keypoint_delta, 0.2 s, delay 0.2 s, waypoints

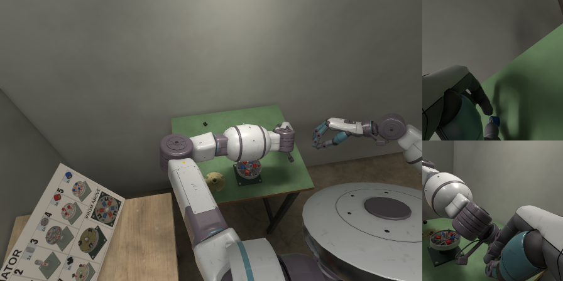R 433 844 584, -48 86 -15, -70 -28 66, 0, tips 20 51 153, 30 65 154, 5 64 154. L 305 1016 762, -38 81 45, -72 5 -70, 6, tips 25 -39 132, 27 -77 134, 9 -54 91. Base. Camera 1029, 0 81 58, 100 0 0

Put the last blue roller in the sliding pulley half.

R499501499t501503499i500497499m500498499 L503502500501500503495500497t499498501i500501501m500499502 B500500500
